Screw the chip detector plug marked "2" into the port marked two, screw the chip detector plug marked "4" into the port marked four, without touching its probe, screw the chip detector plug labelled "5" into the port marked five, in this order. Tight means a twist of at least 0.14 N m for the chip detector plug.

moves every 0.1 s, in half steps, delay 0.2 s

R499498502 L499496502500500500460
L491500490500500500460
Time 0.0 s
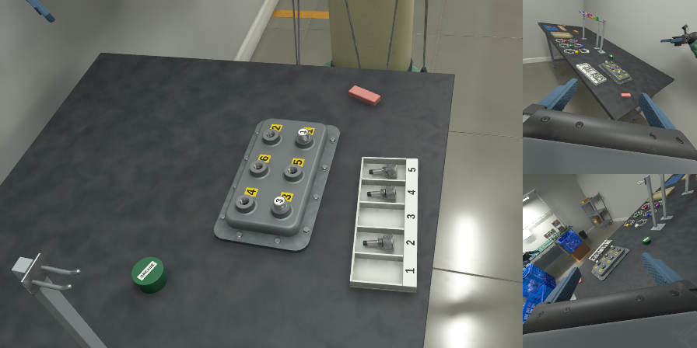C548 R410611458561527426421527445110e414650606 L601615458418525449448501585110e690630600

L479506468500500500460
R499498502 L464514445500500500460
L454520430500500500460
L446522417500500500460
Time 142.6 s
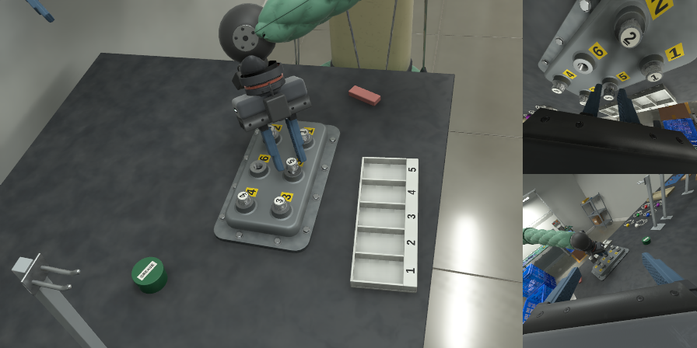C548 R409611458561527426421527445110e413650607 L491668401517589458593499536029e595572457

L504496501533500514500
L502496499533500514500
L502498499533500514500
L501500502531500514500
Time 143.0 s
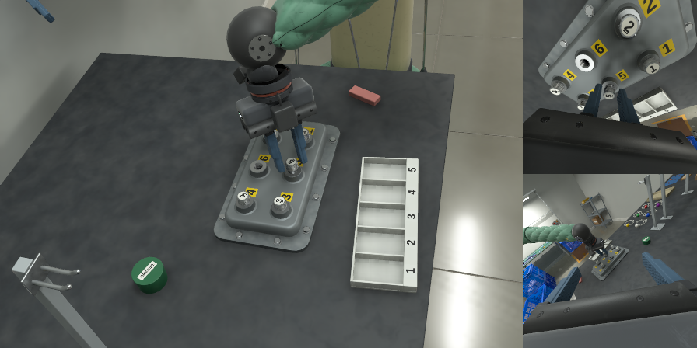C548 R410611458561527426421527445110e413650607 L491667401509597479593499536029e598573458

L502500501526482514500
L504498501513446509500
L502496501502418501500
L502496501500406500500
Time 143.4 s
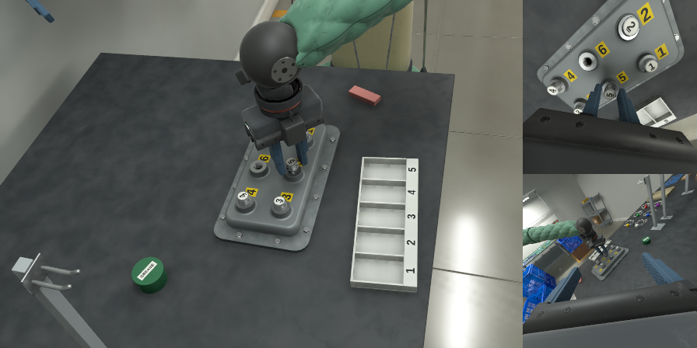C548 R409611458561527426421527445110e413650607 L491668400500600499589500545029e599576459

L502498501500402500500
L504498501500402500500
L501496502500404500500
L502498501500404500500
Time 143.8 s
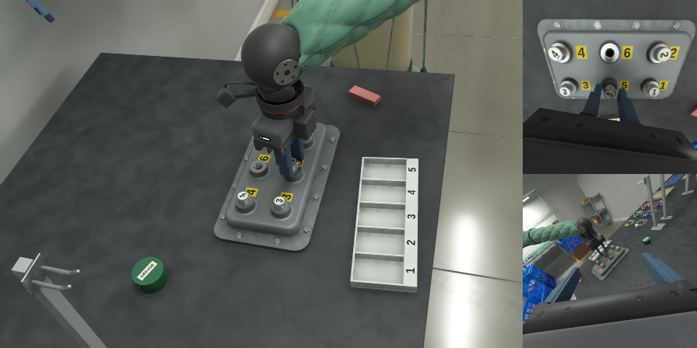C548 R409611458561527426421527445110e413650607 L491668400500600500542500591029e599579460

L503498503500406500500
L503496503500404500500
L502496501498420501500
L502496499498458501500
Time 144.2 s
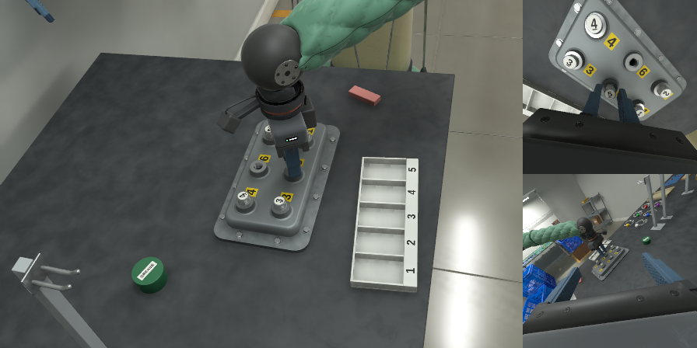C548 R409611458561527426421527445110e413650607 L491668401500600501474499597029e599582461

L502498501500488500500
hold
hold
L501498502500500500471
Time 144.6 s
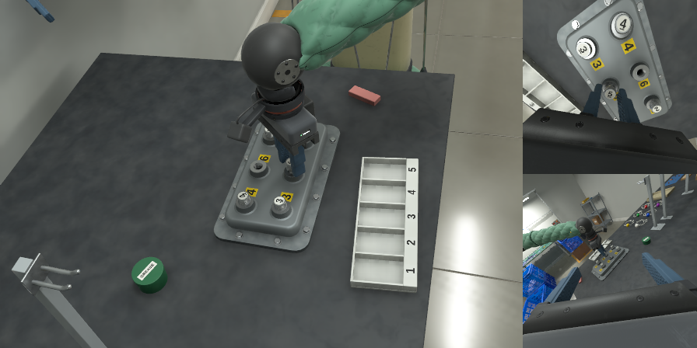C548 R409611458561527426421527445110e413650607 L491668400500600500448500586029e599583461

hold
L502496501
hold
L503496503500520500500
L502496501500560500500
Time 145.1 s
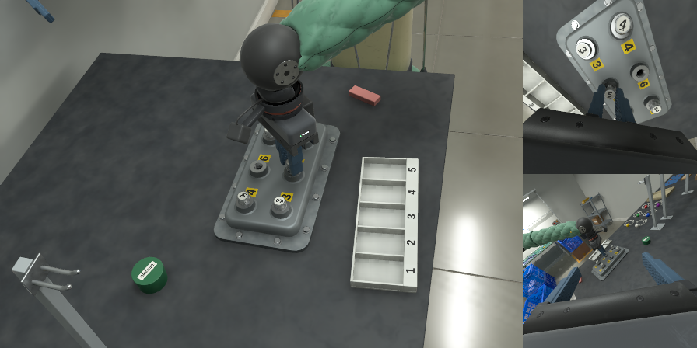C548 R409611458561527426421527445110e413650607 L491668400500600501448500585019e599583461

L502496501500592500500
L502496501500602500500
L502496501500604500500
L502496501500606500500
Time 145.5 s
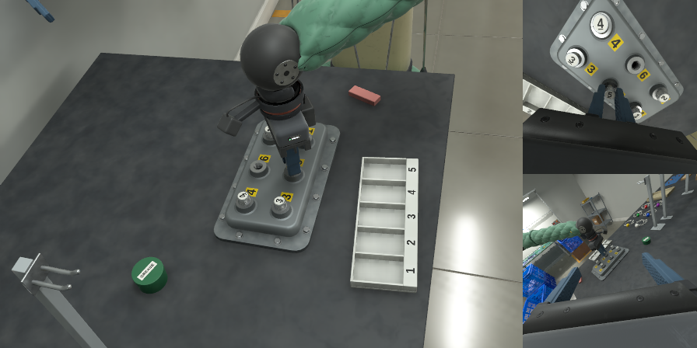C548 R410611458561527426421527445110e413650607 L491668400500600500483500599019e599582460

L502496501500604500500
L502496501500604500500
L502496501500606500500
L502496501501606502500
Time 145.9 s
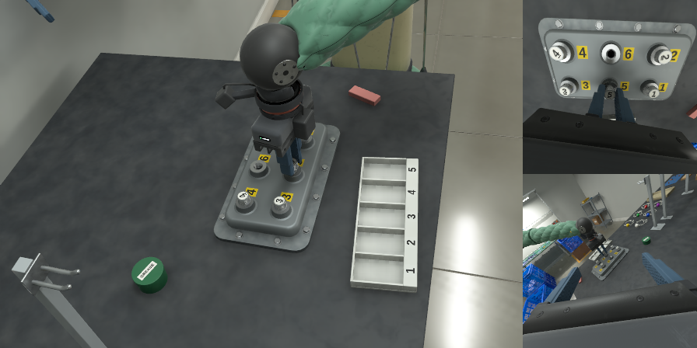C548 R409611458561527426421527445110e413650607 L491668400501600500555500583019e598579459

L502496499501606502500
L502496499500604500500
L502496499500606500500
L502496499500606500500
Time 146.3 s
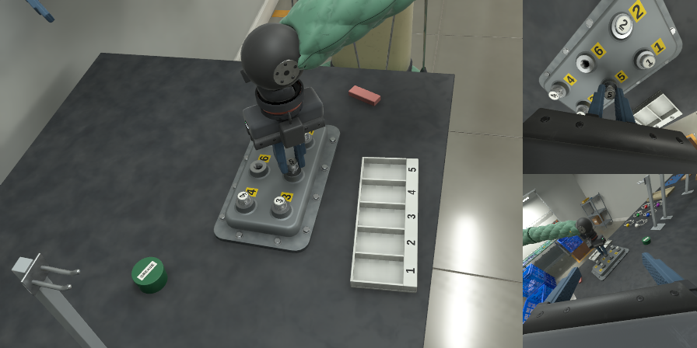C548 R409611458561527426421527445110e413650607 L491668400500600500598500522019e598576459

L502496499500604500500
L502496499500604500500
L500496500500586500500
L500496500500546500500
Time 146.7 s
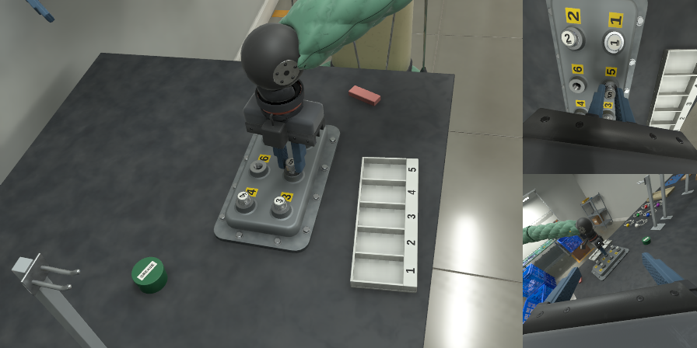C548 R409611458561527426421527445110e413650607 L491668400500600500586500449019e598574458

hold
hold
L502496501500500500500
hold
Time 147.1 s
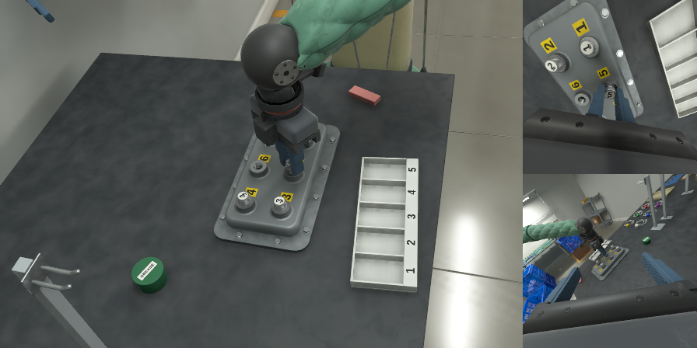C548 R410611458561527426421527445110e413650607 L491668400500600500559500419019e598573458

hold
hold
L502496501500500500510
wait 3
L502498501500498500500
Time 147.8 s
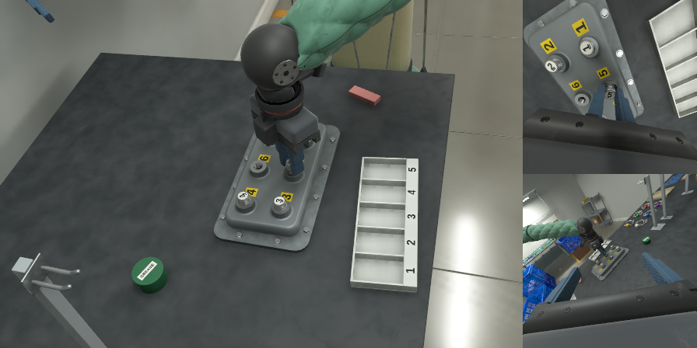C548 R409611458561527426421527445110e413650607 L491668400500600500558500419022e598573457

L501498502499468502500
L501496502499428502500
L502496501500400500500
L502496501500388500500
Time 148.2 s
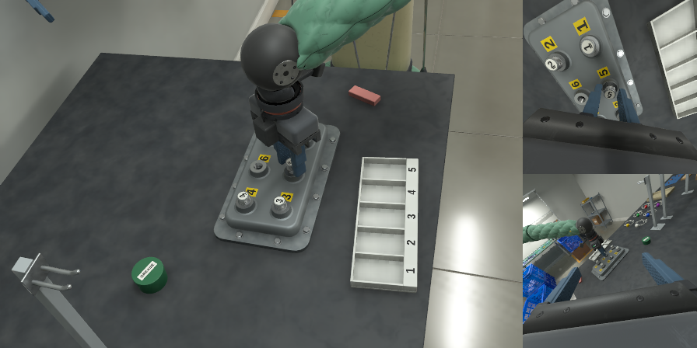C548 R409611458561527426421527445110e413650607 L491668400500600500565500424029e598573458

L502498501500388500500
L502498501500386500500
L502498501500384500500
L502496501500384500500
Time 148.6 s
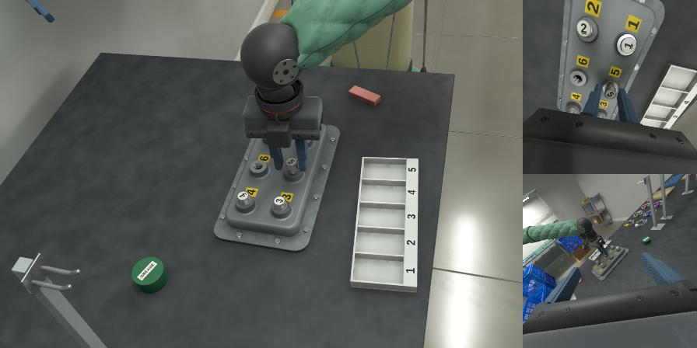C548 R409611458561527426421527445110e413650607 L491668400500600500599500490029e598575458

L502498501500386500500
L502496501500384500500
L503498503500386500500
L502496501498384501500
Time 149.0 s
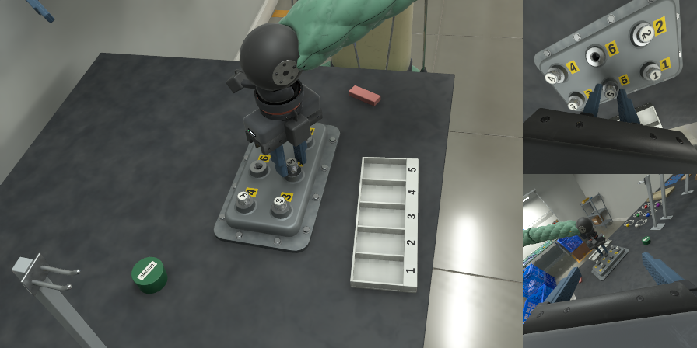C548 R409611458561527426421527445110e413650607 L491668400500600500574500568029e598578459

L502498501498384501500
L502498501500384500500
L502498501500384500500
L502496501500384500500
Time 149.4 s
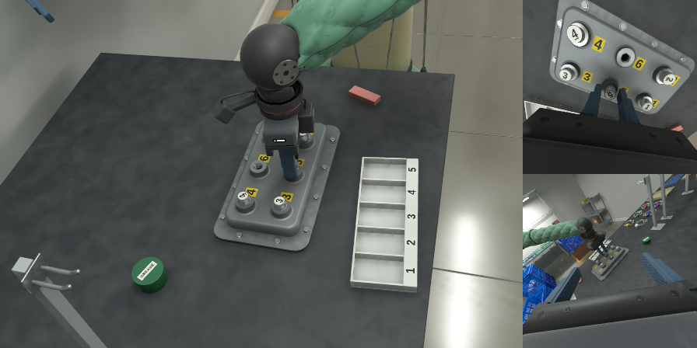C548 R409611458561527426421527445110e413650607 L491668400500600500500500600029e599581460

L501496502500384500500
L503498503500384500500
L503498503498386501500
L502496501498388501500
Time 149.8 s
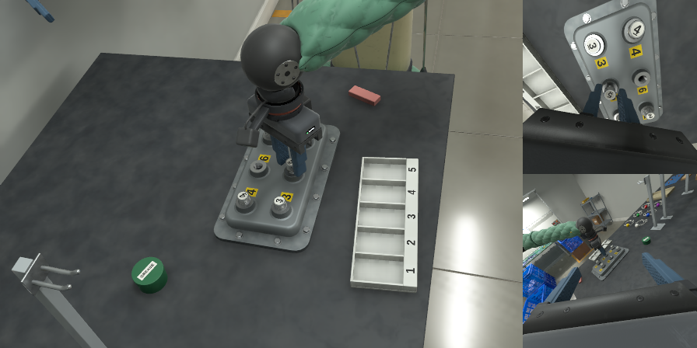C548 R409611458561527426421527445110e413650607 L491668400500600501425500567029e599585462

L502496501500388500500
L502498501500384500500
L502498501500386500500
L502498501500384500500
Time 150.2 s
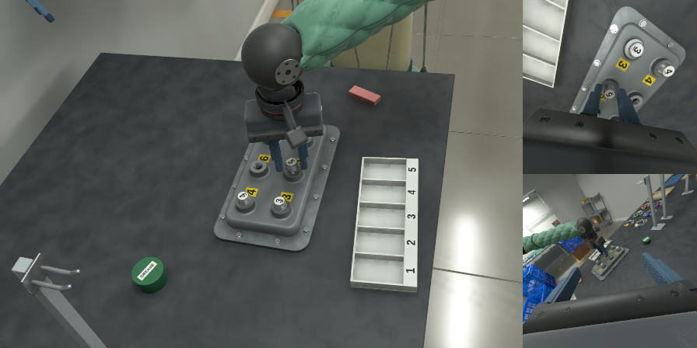C548 R409611458561527426421527445110e413650607 L491668400500600500400500490029e599589463

L502498501500382500500
L502496501500386500500
L502496501500384500500
L502496501500384500500
